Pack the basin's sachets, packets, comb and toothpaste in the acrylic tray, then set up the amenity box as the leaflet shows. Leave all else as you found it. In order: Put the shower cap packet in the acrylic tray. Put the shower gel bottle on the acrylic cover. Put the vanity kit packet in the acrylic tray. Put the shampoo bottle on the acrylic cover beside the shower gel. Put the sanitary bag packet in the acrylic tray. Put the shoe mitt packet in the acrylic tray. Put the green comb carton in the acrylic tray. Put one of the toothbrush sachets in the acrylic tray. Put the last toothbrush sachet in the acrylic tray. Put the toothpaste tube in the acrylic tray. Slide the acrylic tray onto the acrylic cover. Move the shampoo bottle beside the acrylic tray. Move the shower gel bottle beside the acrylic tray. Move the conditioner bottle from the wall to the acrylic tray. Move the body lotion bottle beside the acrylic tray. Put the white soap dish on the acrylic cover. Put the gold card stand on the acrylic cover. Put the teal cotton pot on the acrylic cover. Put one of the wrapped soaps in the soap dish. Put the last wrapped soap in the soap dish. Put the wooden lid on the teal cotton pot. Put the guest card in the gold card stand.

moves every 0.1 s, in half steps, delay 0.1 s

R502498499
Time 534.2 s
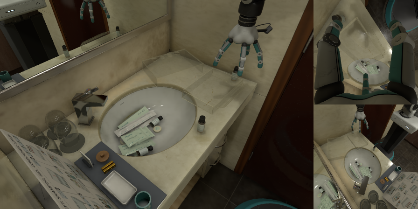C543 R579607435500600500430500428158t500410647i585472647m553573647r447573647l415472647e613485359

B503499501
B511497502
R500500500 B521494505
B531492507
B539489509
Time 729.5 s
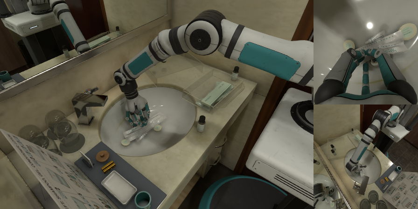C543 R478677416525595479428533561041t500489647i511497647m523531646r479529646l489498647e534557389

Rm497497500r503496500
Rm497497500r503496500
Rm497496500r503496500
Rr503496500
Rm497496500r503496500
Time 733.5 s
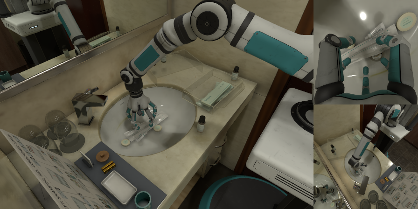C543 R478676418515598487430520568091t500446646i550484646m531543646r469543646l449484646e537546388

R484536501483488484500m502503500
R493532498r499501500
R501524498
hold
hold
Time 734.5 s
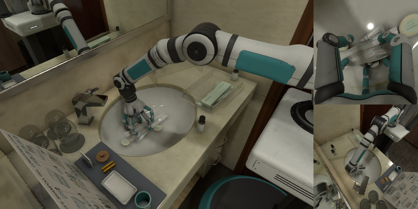C543 R475684418525595479428532561099t500442646i555482646m534547646r466547646l445482646e533565390

Rt500505500i495502500m497496500r503496500l505502500
Rt500505500i495501500m497496500r503496500l505501500
Rt500505500i495501500m497496500r503496500l504501500
Rt500505500i495501500m497496500r503496500l505501500
Rt500505500i496502500m497496500r503496500l504502500
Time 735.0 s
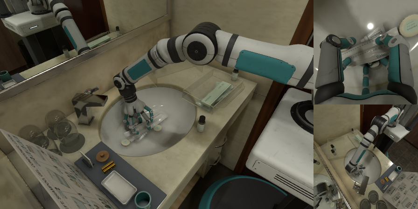C543 R476684418525595479428532561083t500451646i547484646m529540646r471541646l453484646e533565390

Rt500505500i496502500m497496500r503496500l504502500
Rt500505500i496502500m497496500r503496500l504502500
Rt500505500i496501500m497496500r503496500l504501500
Rt500505500i496501500m497496500r503496500l504501500
Rt500505500i496501500m497496500r503496500l504501500
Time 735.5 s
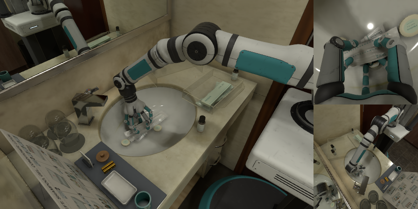C543 R476684418525595479428532561070t500458646i542486646m526535646r474535646l458486646e533565390

Rt500505500i496501500m497496500r503496500l504501500
Rt500505500i496501500m497496500r503496500l504501500
Rt500505500i496501500m497496500r503496500l504501500
Rt500505500i496501500m497496500r503496500l504501500
Rt500504500i496502500m497496500r503496500l504501500
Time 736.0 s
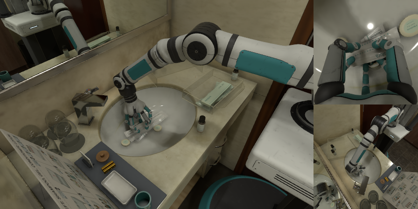C543 R476684418525595479428532561054t500467646i536488646m521529646r479529646l464488646e533565390

Rt500504500i496502500m497496500r503496500l504501500
Rt500504500i496502500m497496500r503496500l504501500
Rt500504500i496501500m497496500r503496500l504502500
Rt500504500i496501500m497496500r503496500l504502500
Rt500504500i496501500m497496500r503496500l504502500
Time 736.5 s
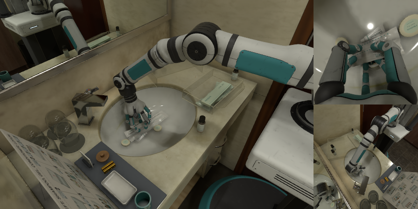C543 R476684418525595479428532561042t500472646i531490646m517524647r483524647l469490646e533565390

Rt500504500i496501500m497496500r503496500l504501500
Rt500504500i496501500m497496500r503496500l504501500
Rt500504500i496501500m497496500r503496500l504501500
Rt500504500i496501500m497496500r503496500l504501500
Rt500504500i496501500m497496500r503496500l504501500
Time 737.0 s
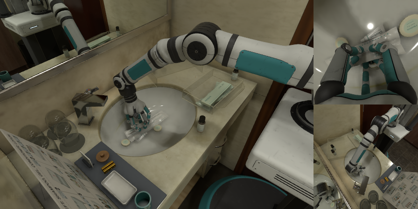C543 R476684418525595479428532561028t500479646i525492646m513518647r487518647l475492646e533565390

Rt500504500i496502500m497495500r503496500l504501500
Rt500504500i496502500m497495500r503495500l504502500
Rt500504500i495502500m496495500r503495500l504502500
Rt500505500i495501500m496495499r503495499l505502500
Rt500505500i495502500m496495499r504495499l505502500
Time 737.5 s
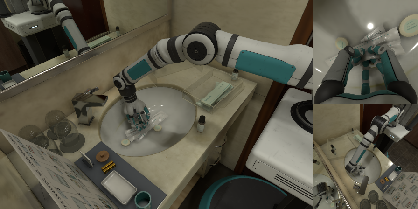C543 R476684418525595479428532561015t500485646i520494647m509513647r491512647l480493647e533565390

Rt500504500i495502500l505502500
Ri494502500l505502500
Ri494502500l506502500
Ri494502499l506502500
Rt500503498i494502496m497495497r503495497l505502497
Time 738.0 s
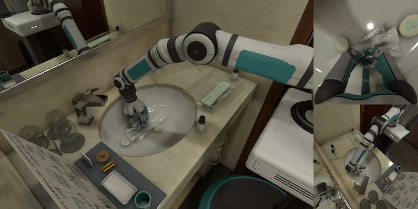C543 R476684418525595479428532561008t500489647i514495648m507510647r493510647l486495648e533565390

Rt500507497i490504494m494490495r506491495l509504494
Rt500509496i488505492m492488493r508488493l512505492
Ri488506492m492488492r508488492
Ri490506493r507488492
Rt500506497i492506495m493490493r506490494l508505495
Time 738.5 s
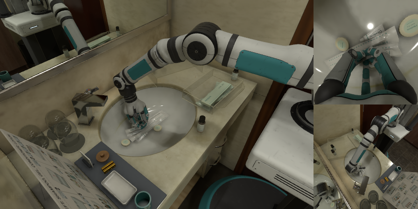C543 R476684418525595479428532561005t500492646i511494646m506510647r494509647l489493646e533565390

Rt500505497i493505496m494491494r505491495l506505496
Rt500504498i494505497m495492495r504492496l505505497
Rt500503498m495493496r504493496l504505497
Ri495504497m496493496r503494496
Rr503494497l503504498
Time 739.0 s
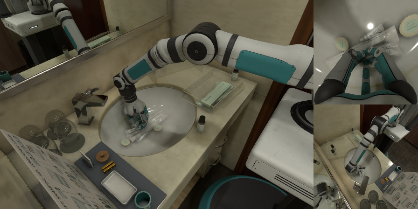C543 R476684418525595479428532561005t500491646i512494647m507510648r494510647l489494646e533565390

Rt500502499i496504497m496494496r502495497l502504498
Rr503494497l503504498
Rt500503499i495504497m496493496
Rm495493496l505504497
Ri494504497
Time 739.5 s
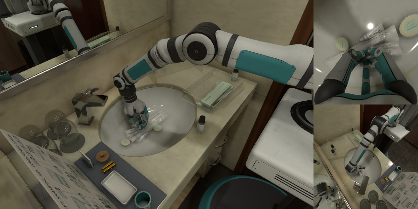C543 R476684418525595479428532561005t500491647i512494647m507510648r495510647l488494647e533565390

Ri495504497
Rt500502499i496504498m496494497r502495497l504503498
Rm496495497l503503499
R504500499t500501499i497503499r501496498l502503499
Rm497495497
hold
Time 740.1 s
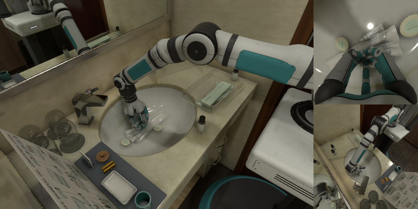C543 R476684418525595479428532561006t500491647i512494647m507510648r494510648l487494647e533565390

R504498501m497496498l502502499
R504500501
hold
R504500499
Ri497503498
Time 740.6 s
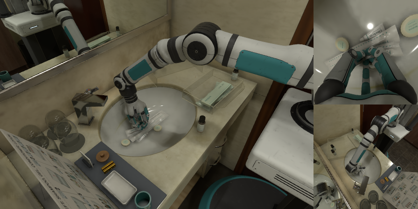C543 R476684418525595479428532561006t500491647i513494648m507510648r494510648l487494647e533565390

R504498499
R504498499
R504500499
R504500499
hold
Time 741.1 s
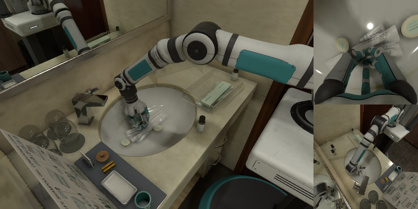C543 R477685417525595479428532561006t500491647i513494647m507510648r494510648l487494647e533565390

hold
hold
hold
hold
hold
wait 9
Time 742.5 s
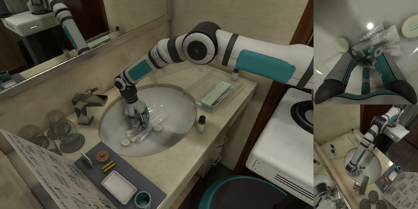C543 R477685417525595479428532561006t500491646i513494647m507510648r494510648l487494647e533565390

hold
hold
hold
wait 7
Rt500504498i494504496m495493495r504493496l506504496
Rt500507497i490505494m493489493r507490494l510505494
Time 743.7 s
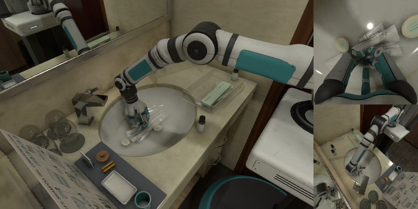C543 R477685417525595479428532561006t500491646i513494647m507510648r494510648l487494647e533565390

Ri489505494r507489493
Rm493489493l510505494
Rt500506496
hold
hold
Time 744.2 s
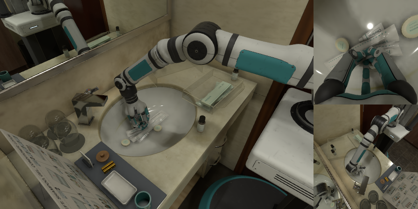C543 R477685417525595479428532561004t500492646i511494647m506510648r495509647l489494646e533565390

R502480499
R501462498
R499450496
R498450494
R499454496
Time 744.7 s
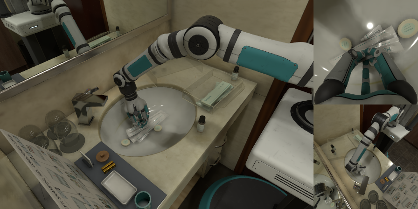C543 R476677417524595479428532561004t500492646i511493647m506509648r494509647l489493646e534558389

R501462498
R502476499
R502490499
hold
hold
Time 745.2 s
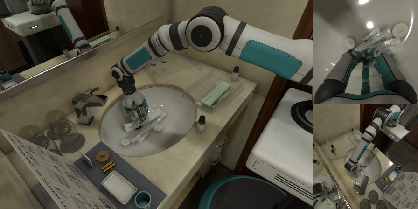C543 R476671416525595479428532561004t500492646i511493647m506509648r494509648l489493646e535554389

hold
hold
hold
hold
hold
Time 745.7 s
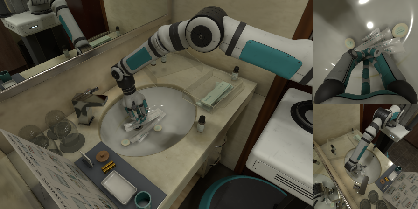C543 R476671416525595479428532561004t500492646i511493647m506509648r494509647l488493646e535554389

hold
hold
hold
hold
hold
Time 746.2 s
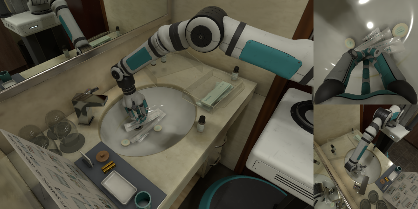C543 R476671416525595479428532561004t500492646i511493647m506509648r494509647l488493646e535554389

hold
hold
hold
hold
hold
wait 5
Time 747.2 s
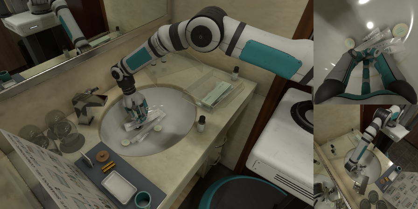C543 R476671416525595479428532561004t500492646i511493647m506509648r495510647l489493646e535554389

hold
hold
hold
hold
hold
hold
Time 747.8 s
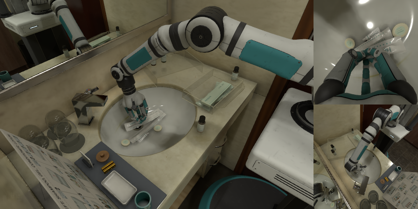C543 R476671416525595479428532561004t500492646i511493647m506510648r494510648l489493646e535554389

hold
hold
hold
hold
hold
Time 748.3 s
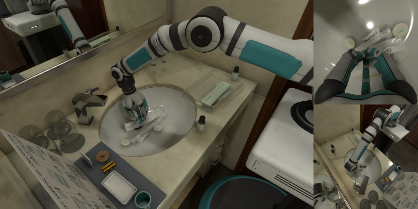C543 R476671416525595479428532561004t500492646i511494647m506510648r494510648l489493646e535554389

hold
hold
hold
hold
hold
hold
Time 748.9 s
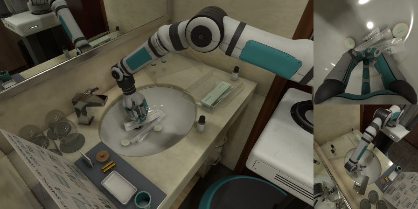C543 R476671416525595479428532561004t500492646i511493647m506510648r494510648l489493646e535554389

hold
hold
R492490488
R482480476
R479466473
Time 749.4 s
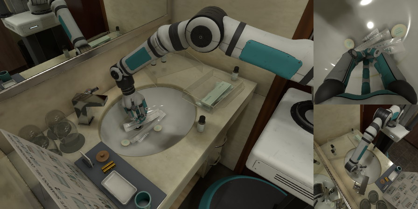C543 R474669414525595479428532561004t500492646i511493647m506510648r494510648l489494646e534553387

R483456478
R489456484
R495464491
R501480496
hold
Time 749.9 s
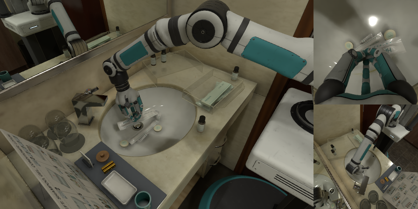C543 R471660410524595479428532561004t500492646i511493647m506509648r494510648l489494646e534549385

R502498499
hold
hold
hold
hold
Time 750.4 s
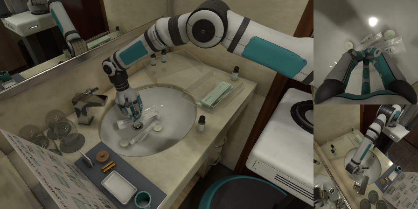C543 R471660410525595479428532561004t500492646i511493647m506509648r495509647l488493646e534549385

R504476501
R506454500
R506438500
R510436499500502500500
R516442497499512498500
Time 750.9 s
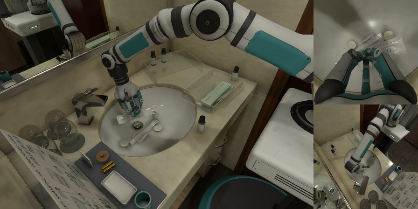C543 R472649410524595479428532562004t500493646i511493647m506509648r495509647l489493646e537541383

R525456493498524499500
R526472490498530501500
R526484490500530500500
R521492492500524500500
R515494494500516500500
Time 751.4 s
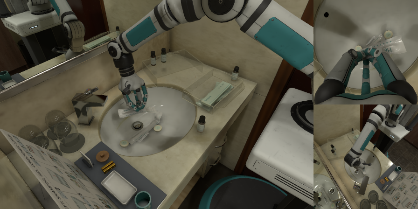C543 R477643408520595474443532576004t500493646i511493647m506509648r495509647l489493646e542532383

R508496498500508500500
hold
hold
hold
R504496499
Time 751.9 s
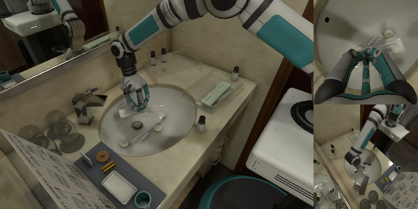C543 R478643407518595473447533578004t500493646i511493647m506509648r495509647l489493646e543530383

hold
hold
hold
hold
hold
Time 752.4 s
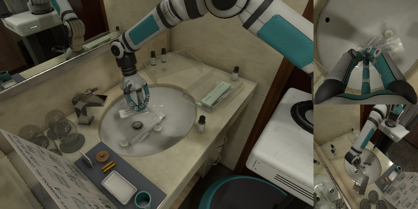C543 R478642407518595473447533578003t500493646i511493647m506509648r495509647l489493646e543529383

hold
hold
hold
hold
hold
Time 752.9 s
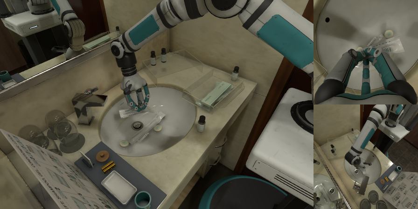C543 R478642407518595473447533578003t500493646i511493647m506509648r495509647l489493646e543529383

hold
hold
hold
hold
hold
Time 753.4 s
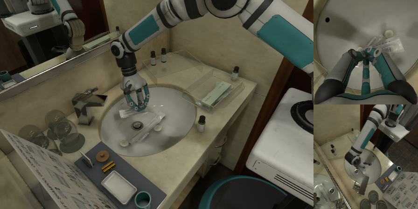C543 R478642407518595473447533578003t500493646i511493647m506509648r495509647l489493646e543529383

hold
hold
hold
hold
R502476499
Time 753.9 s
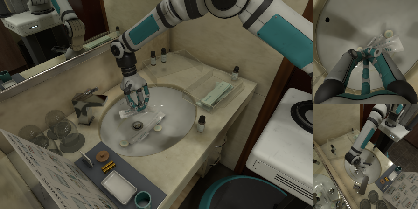C543 R478642407518595473447533578004t500493646i511493647m506509648r494509647l489493646e543529383

R502448501501500502500
R509418503503496503500
R523402508503494503500
R556408521503494503500
R588428537506494505500
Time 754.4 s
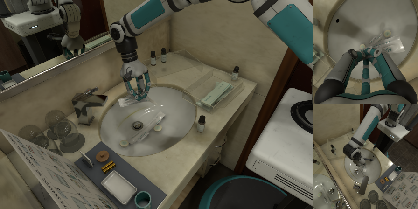C543 R483623409517596476444529577003t500493645i511493647m506509648r494509647l489493646e552517380

R612458548506494505500
R621480550505492503500
R624494551505492503500
R624498551505492503500
R626500552505492503500
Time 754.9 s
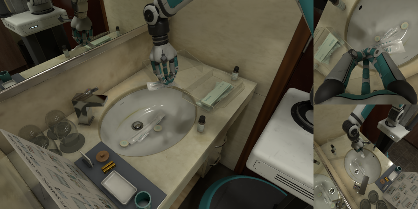C543 R514617422514597481438523575003t500493645i511493647m506509648r494509647l489493646e572502379

R624500553505492503500
R624500551507494502500
R621504550507494502500
R609516545505492503500
R592528537505494503500
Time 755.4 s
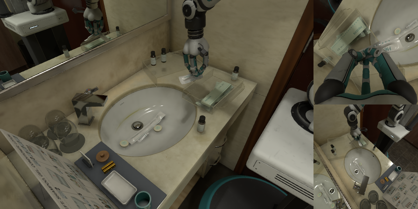C543 R545619436511599487432517571004t500493646i511493647m506509648r494510648l488493646e587496379

R564532527
R540528515502498499500
R518516505
hold
hold
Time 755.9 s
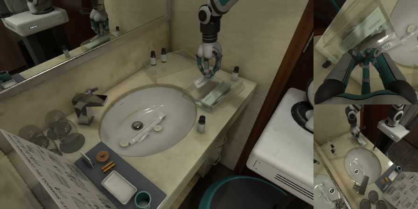C543 R555625440511599488431516570004t500493645i511493647m506509648r494510648l489494646e589496382

hold
hold
hold
hold
hold
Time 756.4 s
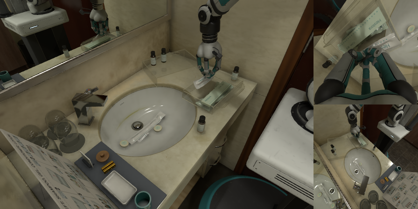C543 R555625440511599489431516570004t500493645i511493647m506509648r495510648l489494646e589496382

hold
hold
hold
hold
hold
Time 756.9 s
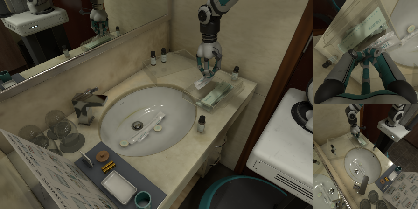C543 R555625440511599489431516570004t500493645i511493647m506510648r494510648l489494646e589496382

hold
hold
hold
hold
hold
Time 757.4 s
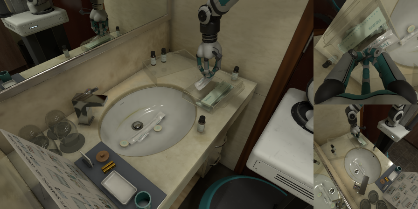C543 R555625440511599489431516570004t500493645i511493647m506510648r494510648l489494646e589496382

hold
hold
hold
hold
hold
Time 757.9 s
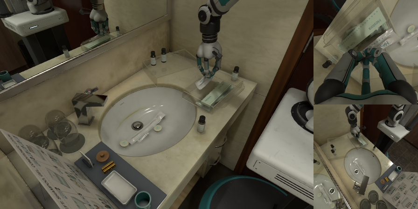C543 R555625440511599489431516570004t500493645i511493647m506509648r494510648l489494646e589496382

hold
hold
hold
hold
hold
